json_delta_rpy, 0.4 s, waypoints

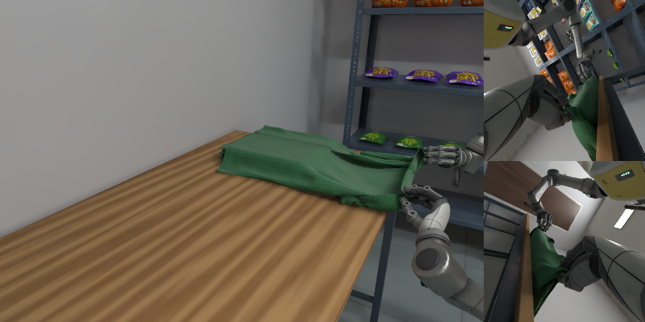R 533 -217 49, 84 53 7, -50 74 45, 0, tips 18 44 133, 25 61 136, 7 60 136, -11 54 132. L 510 132 51, 83 -56 8, 54 76 -37, 1, tips 18 -44 133, 25 -61 135, 7 -62 136, -11 -55 131. Base. Camera 369 1051 475, 54 -76 -36, -82 -58 0

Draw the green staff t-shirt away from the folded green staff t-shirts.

{"right": {"position": {"x": -1.8, "y": -1.0, "z": 0.3}, "rotation": {"roll": 0.0, "pitch": 0.2, "yaw": 0.0}, "grip": 0.05, "thumb": {"thumb_x": -1.0, "thumb_y": -6.2, "thumb_z": 1.2}, "index": {"index_x": 0.1, "index_y": 2.0, "index_z": -1.0}, "middle": {"middle_x": 0.1, "middle_y": 3.1, "middle_z": -1.0}, "ring": {"ring_x": 0.0, "ring_y": 8.4, "ring_z": 0.0}}, "left": {"position": {"x": -1.5, "y": 1.7, "z": -0.4}, "grip": 0.06, "thumb": {"thumb_x": -1.0, "thumb_y": 6.1, "thumb_z": 1.0}, "index": {"index_x": 0.1, "index_y": -2.2, "index_z": 0.1}, "middle": {"middle_x": -0.2, "middle_y": -1.1, "middle_z": 0.1}, "ring": {"ring_x": 0.0, "ring_y": -8.4, "ring_z": 0.0}}, "base": {"forward": -0.1, "left": 0.0, "turn_left": 0.0}}
